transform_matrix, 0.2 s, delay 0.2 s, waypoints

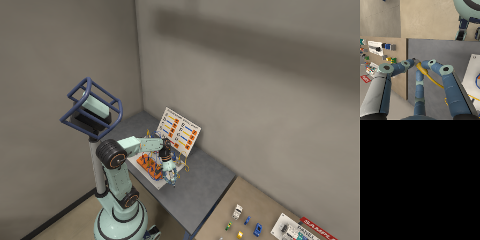R 217 -140 221, -18 -55 -82, 43 70 -57, 18, tips 0 -23 147, 12 5 146, -13 7 147. Base. Camera -209 -497 1191, 60 48 -64, 67 -74 7
matrix: -0.885 0.428 -0.183 0.217 0.454 0.702 -0.550 -0.140 -0.107 -0.569 -0.815 0.221; gripper: 0.018; thumb: 0.000 -0.023 0.147; index: 0.012 0.005 0.146; middle: -0.013 0.007 0.147
base: 0.000 0.000 0.000

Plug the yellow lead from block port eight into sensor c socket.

matrix: -0.796 0.601 -0.070 0.227 0.583 0.730 -0.356 -0.050 -0.163 -0.324 -0.932 0.283; gripper: 0.002; index: 0.004 0.005 0.143; middle: -0.004 0.006 0.144
